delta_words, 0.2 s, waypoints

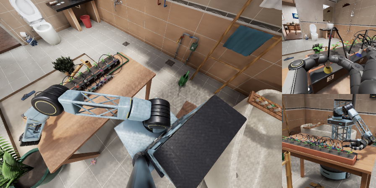R -816 720 309, -31 10 95, 95 0 31, 1, tips 0 -16 159, 30 116 164, 0 9 160, -30 116 164. Base. Camera 832, 0 87 49, 100 0 0

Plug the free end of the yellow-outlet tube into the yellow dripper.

R right 1 down 14 near 1 tipaway 0 close 1t500504497i500500500m500494497r500500500 B500500500
